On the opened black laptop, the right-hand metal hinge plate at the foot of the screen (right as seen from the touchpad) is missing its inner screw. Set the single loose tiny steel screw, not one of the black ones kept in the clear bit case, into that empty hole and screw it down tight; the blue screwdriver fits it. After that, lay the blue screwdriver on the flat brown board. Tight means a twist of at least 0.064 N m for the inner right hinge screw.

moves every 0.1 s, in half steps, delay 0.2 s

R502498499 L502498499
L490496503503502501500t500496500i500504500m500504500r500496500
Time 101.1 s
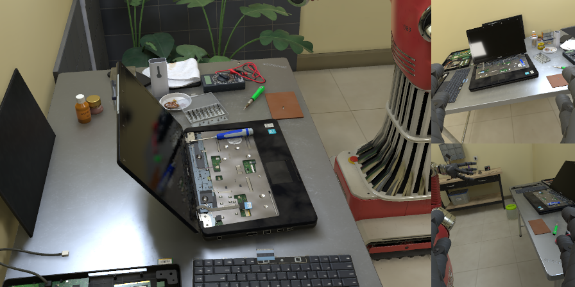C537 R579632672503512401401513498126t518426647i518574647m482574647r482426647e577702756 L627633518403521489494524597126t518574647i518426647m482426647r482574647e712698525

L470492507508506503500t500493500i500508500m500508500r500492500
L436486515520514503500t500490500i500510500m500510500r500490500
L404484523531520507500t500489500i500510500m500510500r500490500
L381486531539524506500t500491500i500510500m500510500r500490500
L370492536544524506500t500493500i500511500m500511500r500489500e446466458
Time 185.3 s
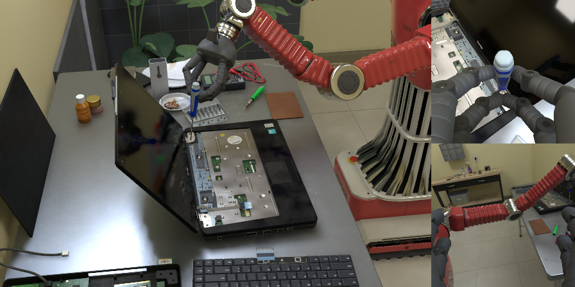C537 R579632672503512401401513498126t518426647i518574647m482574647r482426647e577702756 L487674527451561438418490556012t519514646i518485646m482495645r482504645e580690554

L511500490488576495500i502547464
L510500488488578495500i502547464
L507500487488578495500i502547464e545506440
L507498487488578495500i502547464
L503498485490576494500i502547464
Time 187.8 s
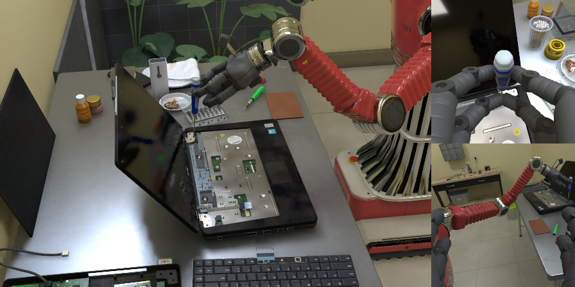C537 R579632672503512401401513498126t518426647i518574647m482574647r482426647e577702756 L490673525420559488488505599012t518514646i518485646m482495645r482504645e595694532

L490496519517394507500i502547464e438478575
L488494515517392507500i502547464e429454589
L488494511516398505500i502547464e431436597
L487494509513414504500i502547464
L489494506511430503500i502547464
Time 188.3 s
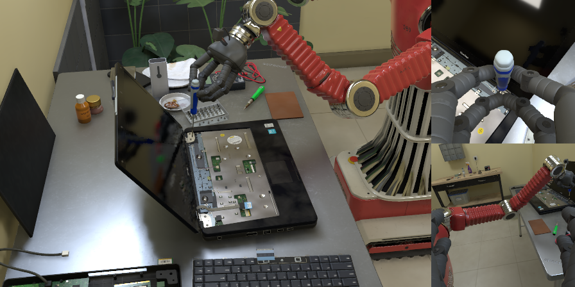C537 R579632672503512401401513498126t518426647i518574647m482574647r482426647e577702756 L487673527454562436415489551012t518514646i518485646m482495645r482504645e581688551

L492496502508444503500i502547464
L493498504505456502500i502547464
L496498502503472501500i502547464
Li502547464
Li502547464
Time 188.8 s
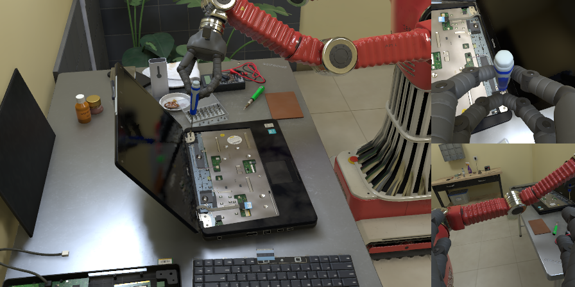C537 R579632672503512401401513498126t518426647i518574647m482574647r482426647e577702756 L486673527479565427402486515012t518514646i518485646m482495645r482504645e572670569

Li502547464
Li502547464
L502498499i502547464
L504500498i502547464
L502502499i502547464
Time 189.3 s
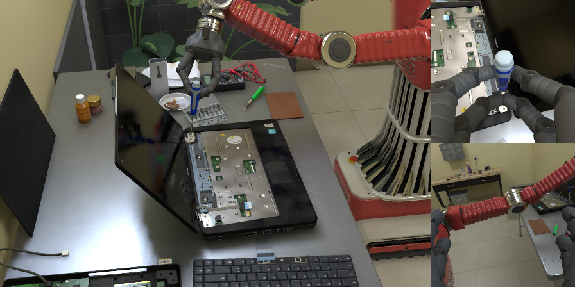C537 R579632672503512401401513498126t518426647i518574647m482574647r482426647e577702756 L486673527480565426402486514012t518514646i518485646m482495645r482504645e572669569

L502502499i502547464
L503502501500508500500i502547464
L504502500497518499500i502547464
L508502498495532498500i502547464
L510502497494544497500i502547464
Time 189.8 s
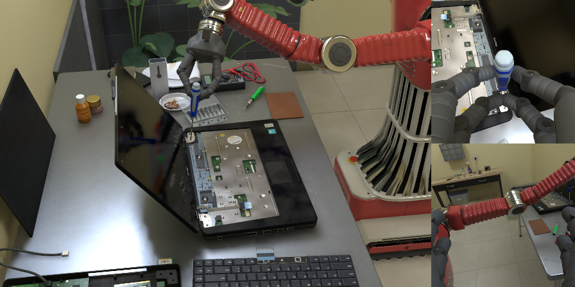C537 R579632672503512401401513498126t518426647i518574647m482574647r482426647e577702756 L486674527474564428404486523012t518514646i518485646m482495645r482504645e573674566

L512502496491556496500i502547464e536570427
L513502495489568497500i502547464
L514502493488574495500i502547464
L513502491488578495500i502547464
L508502489490576494500t499468481i503547464
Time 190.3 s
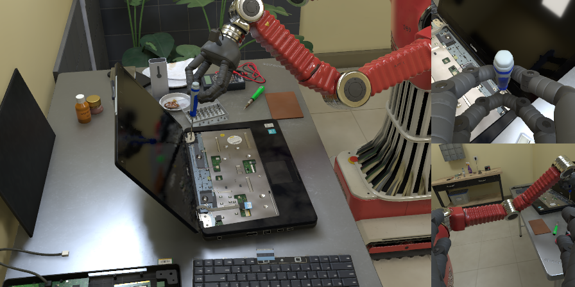C537 R579632672504512401401513498126t518426647i518574647m482574647r482426647e577702756 L488675527440559447431494572012t519514645i518485646m482495645r482504645e583692548

L508500489490576494500i503547464e550516436
L505500488488578495500i503547464
L504500487488576495500i503547464
L502500487488576495500i503547464
L502500486488576495500i502547464
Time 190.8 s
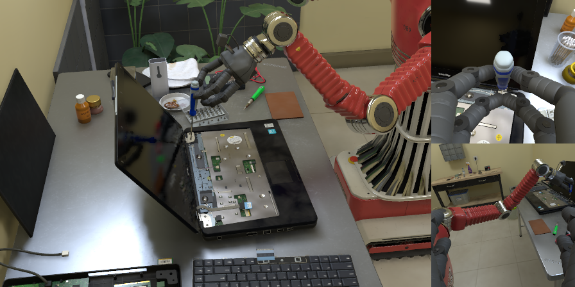C537 R579632672503512401401513498126t518426647i518574647m482574647r482426647e577702756 L489675526421559485484504599012t518514645i518485646m482495645r482504645e595696534

L499500485488576495500i502547464
L497500486490576494500i502547464
L497500486491570496500i502547464
L496500488492558497500i502547464
L496500493492544497500i502547464
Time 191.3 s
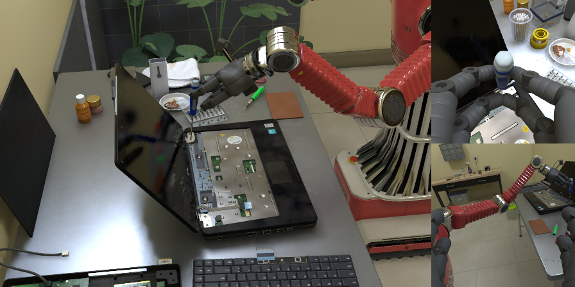C537 R579632672503512401401513498126t518426647i518574647m482574647r482426647e577702756 L489674524428563530548513587012t518514645i518485646m482495645r482504645e594684531

L497498495494532497500i502547464
L500494496496518497500i502547464
L502490499i502547464
L502488499500496500500i502547464
L503488501501488502500t501468481i502547464
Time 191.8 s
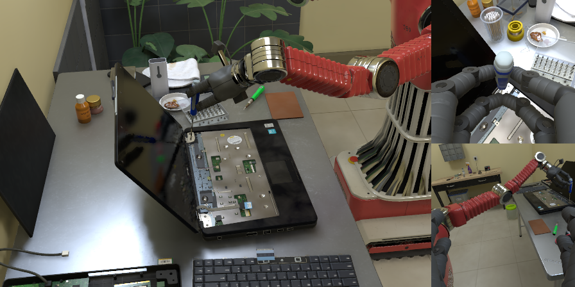C537 R579632672503512401401513498126t518426647i518574647m482574647r482426647e577702756 L489674523439566545568515572012t517514645i518485646m482495645r482504645e589668535

L504492503503476501500i502547464
L505496506505464502500i502547464
L506496508508452503500t500468481i502547464
L507494510509442504500i502547464
L506494512512432505500i502547464
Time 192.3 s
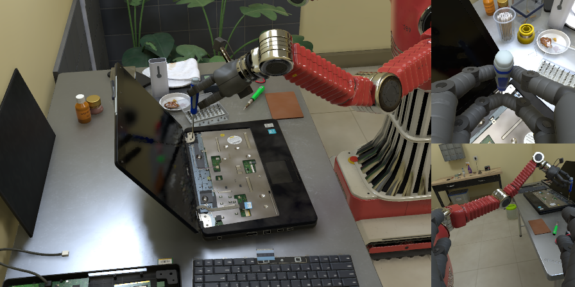C537 R579632672503512401401513498126t518426647i518574647m482574647r482426647e577702756 L489673523427563526543512589012t518514646i518485646m482495645r482504645e593682531

L504494516513424507500i502547464
L502496517514418506500i502547464
L499498516514412506500i502547464
L495498516516404505500i502547464e460500548
L492498515516398505500i502547464
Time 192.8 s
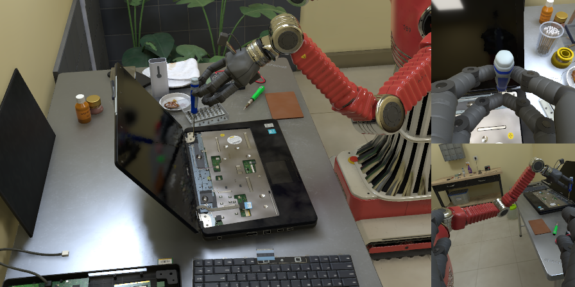C537 R579632672503512401401513498126t518426647i518574647m482574647r482426647e577702756 L489673525421559483481503598012t518514646i518485646m482495645r482504645e595694533

L490494514517394507500i502547464
L489496513516398505500i502547464
L489494508512414505500i502547464
L491494505509428504500i502547464
L493498504508442503500i502547464
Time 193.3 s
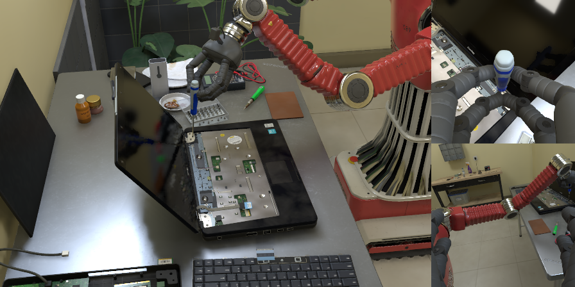C537 R579632672503512401401513498126t518426647i518574647m482574647r482426647e577702756 L487673527456562435413489548012t518514646i518485646m482495645r482504645e578684555

L495500503507454501500i502547464
L496498502504470500500i502547464
L501496502503486501500i501547464
Li501547464
Li501547464
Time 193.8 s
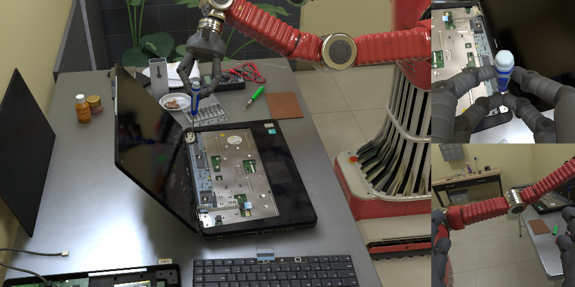C537 R579632672503512401401513498126t518426647i518574647m482574647r482426647e577702756 L486673527480565427402486514012t518514646i518485646m482495645r482504645e572669569

Li501547464
L499496498i501547464
L498496496i501547464
L496496497i501547464
L499498498i501547464
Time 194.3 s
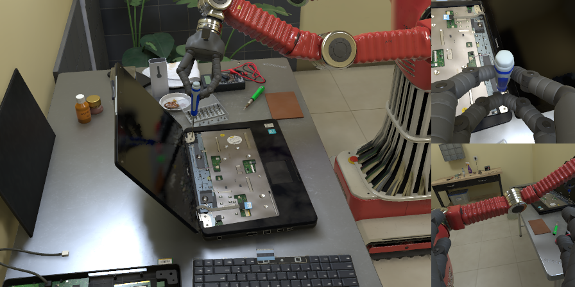C537 R579632672503512401401513498126t518426647i518574647m482574647r482426647e577702756 L486673527480565427402486514012t518514646i518485646m482495645r482504645e572668569

L500500500i501547464
L502502499
L502502499498506501500
L504502500497516499500
L509502500496530497500e518560448
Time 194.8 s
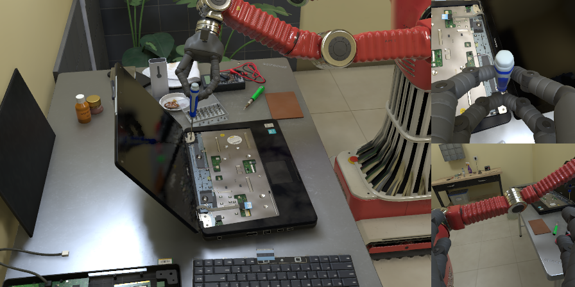C537 R579632672503512401401513498126t518426647i518574647m482574647r482426647e577702756 L485674526478564427402486517012t518514646i518485646m482495645r482504645e572670569

L511502499494542497500
L512504498492554497500
L514504497491566496500
L514504493488574495500e553564416
L513502491488574495500e556546421
